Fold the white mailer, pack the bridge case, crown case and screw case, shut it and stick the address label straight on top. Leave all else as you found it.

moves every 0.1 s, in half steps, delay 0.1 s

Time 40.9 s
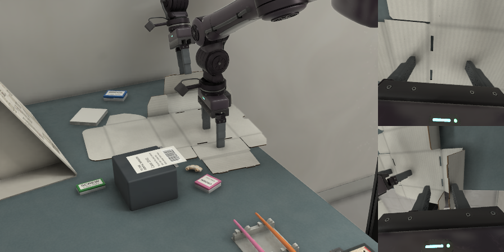C527 R496627585512591461472540587042e548538647 L512654535500600500470500595100e542548478

R527484418
R529494414
R523504431499500498500
R513510461
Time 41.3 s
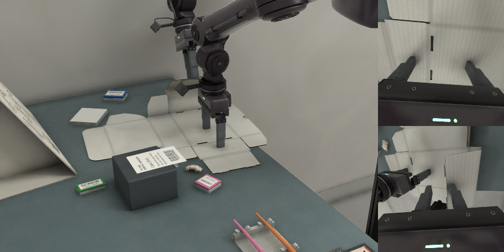C527 R501626568513591460472542586035e544540644 L512654535500600500470500595100e542548478

R492498523507500502500
R473482577515500507500 L503518500500500500493
R466480599523500508500 L503506500
R468486595529500509500 L500490497
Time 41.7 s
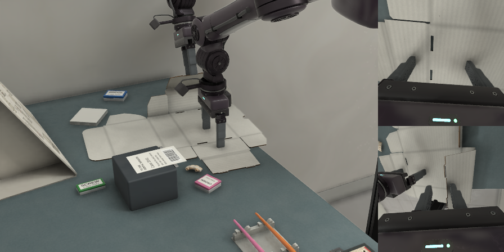C527 R497623581510595470471532590035e546537646 L512654535500600500470500595098e542548478

R474484576530500510500e493472498 L494468485503500500493
R485478551530504510500e490466493 L482448466504500502493
R500474510529532506500e481458477 L470454440507500502493
R509480478527562503540e468456459 L460468422510500503493
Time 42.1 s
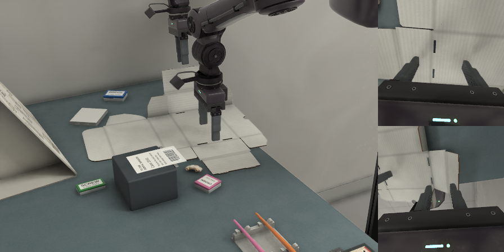C527 R493620592503599490480510597035e545530645 L508646528499600502470498595084e542543469

R511492457520578503540e462460449 L453480416510500503493
R514506448513582500540e464484452 L456492420510500503493
R515516447504584499540e470506460 L464494442507500502493
R514528445500584500530 L479498465504500502493
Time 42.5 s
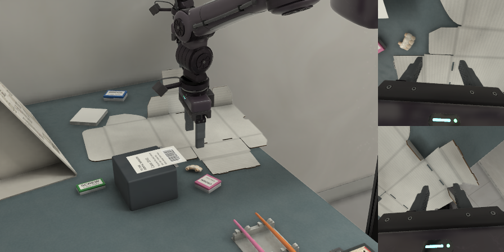C527 R495620581500600500539500592062e538525636 L498643512497600509470490595070e545539457

R506546448500584500500 L494498485501500502493
R496562454500582500500 L501498494500500500493
R488574460500574500500 L502500499500500500493
R483574467500564500500 L502500499500500500493
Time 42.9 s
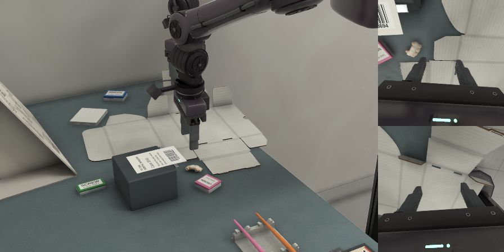C527 R494633571501600500585499553078e532535627 L497643510497599510470490595056e545539456

R487556480500546500500 L503500500500498500493
R493536488500528503500 L504500499500498500493
R496516495500514503500 L504498499500500500493
L504498499500500500493
